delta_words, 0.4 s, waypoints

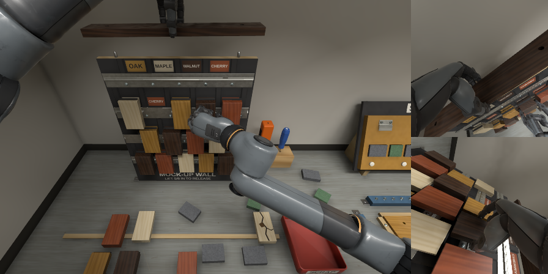R 0 322 484, -1 14 99, -99 -14 1, 33, tips 16 12 123, 26 78 125, 6 45 63, -14 43 56. L -73 97 525, 0 100 0, 0 0 -100, 52, tips 17 -11 123, 27 -80 125, 6 -80 125, -16 -80 121. Base. Head 0 40. Camera 677, 0 64 77, 100 0 0

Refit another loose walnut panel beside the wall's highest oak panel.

R right 1 down 2 away 2 tipaway 0 open 1t499499500i500501500r500500500 L away 2 tipaway 0 close 15t502473495i501515498m499510498r497503500 B500500500
